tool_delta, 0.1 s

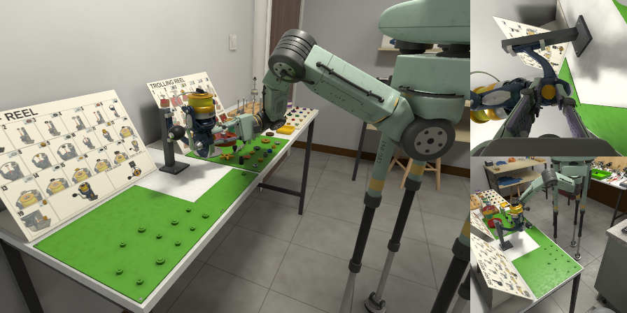R -67 311 862, -87 13 -48, 20 97 -10, 25. Base. Camera 431, 0 41 91, 100 -1 0

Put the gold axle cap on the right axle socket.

R499500501500500500493 B500500500
